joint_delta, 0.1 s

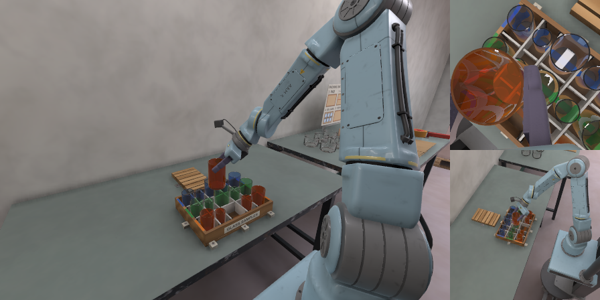R joints 56 27 46 128 56 28 49, 509 -26 204, 47 53 -70, 75 -66 1, 56. Torso joints 520. Base. Camera -4 315 476, 76 -54 -35, -58 -82 1

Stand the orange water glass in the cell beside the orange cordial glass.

R576490515546490533437490
